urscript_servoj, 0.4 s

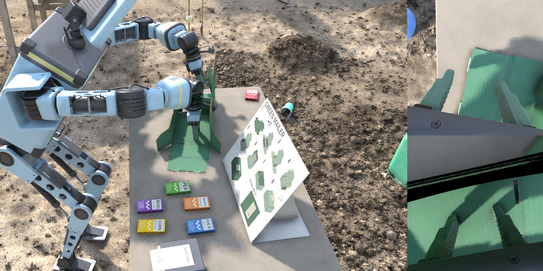R joints 131 7 -110 72 99 -72 59, 596 -15 816, 9 1 -100, 7 -100 0, 50. L joints 107 60 -71 105 75 -78 48, 580 312 859, 35 -12 -93, 5 -99 14, 60. Torso joints 323. Base. Camera 819 -1609 1948, -10 81 -58, 99 13 1
servoj([2.2901, 0.1209, -1.9175, 1.2580, 1.7358, -1.2618, 1.0345]) # right
rq_move(139) # right
servoj([1.8725, 1.0484, -1.2357, 1.8349, 1.3086, -1.3573, 0.8389]) # left
rq_move(116) # left
set_torso([0.323])
set_base([0.000, 0.000, 0.0000])

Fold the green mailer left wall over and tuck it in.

servoj([2.2849, 0.1249, -1.9192, 1.2594, 1.7253, -1.2527, 1.0346]) # right
rq_move(138) # right
servoj([1.8680, 1.0849, -1.2344, 1.8396, 1.3010, -1.3637, 0.8064]) # left
set_base([0.000, 0.000, 0.0007])
